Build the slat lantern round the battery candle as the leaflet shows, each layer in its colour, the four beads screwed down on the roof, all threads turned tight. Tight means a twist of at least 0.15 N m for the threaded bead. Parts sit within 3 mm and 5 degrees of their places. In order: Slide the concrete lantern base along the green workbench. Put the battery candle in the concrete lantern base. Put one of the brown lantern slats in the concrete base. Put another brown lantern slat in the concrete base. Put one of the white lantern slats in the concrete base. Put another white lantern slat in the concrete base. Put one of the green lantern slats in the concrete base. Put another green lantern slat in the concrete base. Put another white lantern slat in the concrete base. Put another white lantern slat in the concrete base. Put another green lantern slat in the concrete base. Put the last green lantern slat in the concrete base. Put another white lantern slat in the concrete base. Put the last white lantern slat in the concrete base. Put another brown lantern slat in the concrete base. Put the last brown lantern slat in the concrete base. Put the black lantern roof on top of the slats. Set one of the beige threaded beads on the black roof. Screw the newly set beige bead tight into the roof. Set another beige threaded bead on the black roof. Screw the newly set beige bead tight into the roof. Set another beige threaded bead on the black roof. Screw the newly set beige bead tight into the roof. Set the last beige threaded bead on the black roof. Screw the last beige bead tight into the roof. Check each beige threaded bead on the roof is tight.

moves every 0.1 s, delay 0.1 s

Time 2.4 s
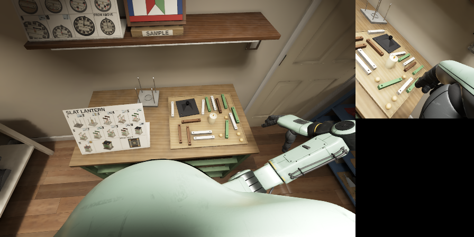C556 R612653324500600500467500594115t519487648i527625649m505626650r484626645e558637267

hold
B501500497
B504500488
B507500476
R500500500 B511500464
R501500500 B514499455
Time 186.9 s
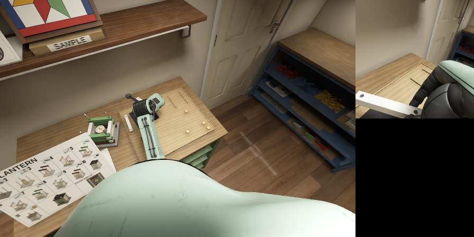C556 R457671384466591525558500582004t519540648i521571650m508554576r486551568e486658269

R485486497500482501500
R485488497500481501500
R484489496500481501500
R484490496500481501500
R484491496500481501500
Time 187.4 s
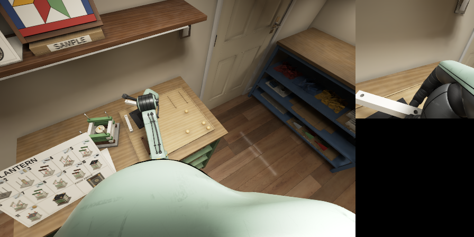C556 R448664381458590511525500597004t519540648i521571650m508554576r486552568e487657273

R484492496500482501500
R484494497500482500500
R484494497499481500500
R484494496499481501500
R484495496500482501500
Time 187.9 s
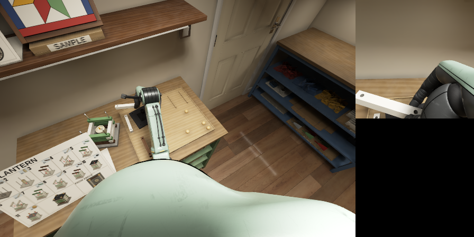C556 R439661378457590497492500600004t519540648i521571650m508554576r486552568e487655279

R483496497500482501500
R483496497499481501500
R483496496499481500500
R483495496500482500500
R483495496500482501500
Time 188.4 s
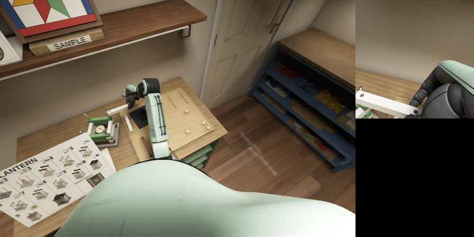C556 R429658375461590480454500589004t519540648i521571650m508554576r486552568e485649289

R483496496500481501500
R483496496499481501500
R483496497499482500500
R483495497500482500500
R482495496500482500500
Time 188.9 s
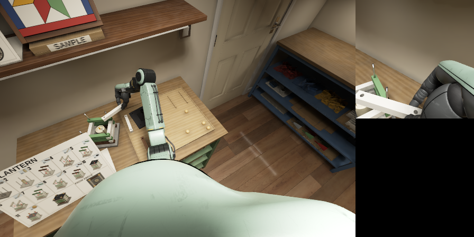C556 R420656372471590467425501566004t519540648i521571650m508554576r486552568e480642300

R482495495500482501500
R482495495500482501500
R482496496500482500500
R482496496500481500500
R482495495499481500500
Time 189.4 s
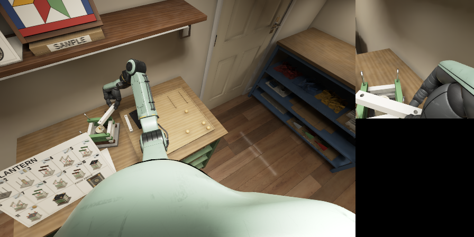C556 R410654370484590458407500536004t519540648i521571650m508554576r486552568e473631311

R482495495499482500500
R482496496500482500500
R483497495500482500500
R485503496500485500500
R487510497500488500500
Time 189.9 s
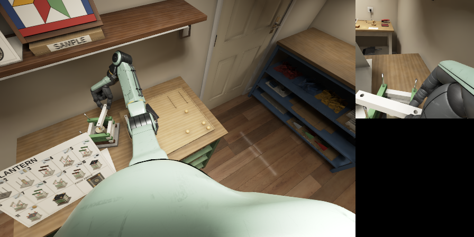C556 R402652367499589454400500503004t519540648i521571650m508554576r486552568e464619318

R493508498500493501500
hold
hold
hold
R499501500502501498500
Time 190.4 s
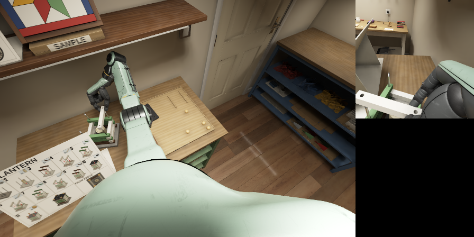C556 R399654366503589454400500492004t519540648i521571650m508554576r486552568e461613321

R498502499503502498500
R499501499503502499500
R500501499
R500501499501500500500
R500502500
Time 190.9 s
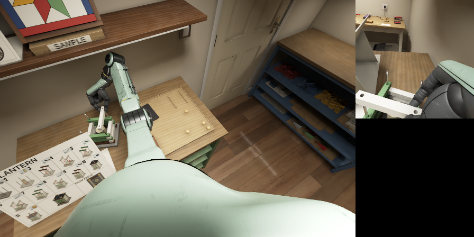C556 R398655366504591458400502494004t519540648i521571650m508554576r486552568e461617318

R500503500
R500505500
R500508501499500500500
R500509501498500500500
R501505500
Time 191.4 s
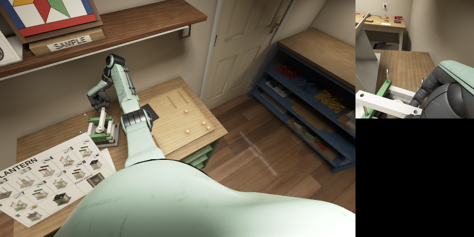C556 R398659366504590457400502494004t519540648i521571650m508554576r486552568e461616319

hold
R500500500
hold
hold
R499501501498499499500
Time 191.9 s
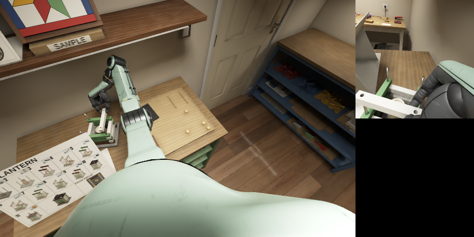C556 R398659366504590457400502494004t519540648i521571650m508554576r486552568e461616319

R499502501496499499500
R499506501
R500510500
Rt504517495i503484495
hold
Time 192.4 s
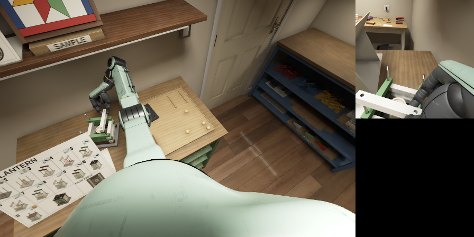C556 R398662366506588454400503493004t520540648i521571650m508554576r486552568e460613321

R500500500
hold
hold
hold
R500514500501500501500
